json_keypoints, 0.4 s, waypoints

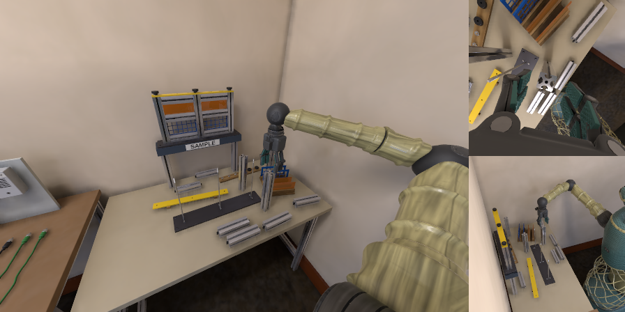R 555 -499 287, 0 0 -100, -99 -10 0, 66. Base. Head -31 30. Camera 128 -48 679, 74 -44 -50, -51 -86 0
{"arm": {"points": [555.4, -498.7, 407.0, 598.0, -494.3, 286.9, 512.2, -503.3, 287.1]}, "base": [0.0, 0.0, 0.000], "head": [-0.540, 0.523]}

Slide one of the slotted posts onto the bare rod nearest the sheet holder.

{"arm": {"points": [556.0, -498.0, 340.1, 598.5, -493.7, 220.0, 512.7, -502.7, 220.3]}}
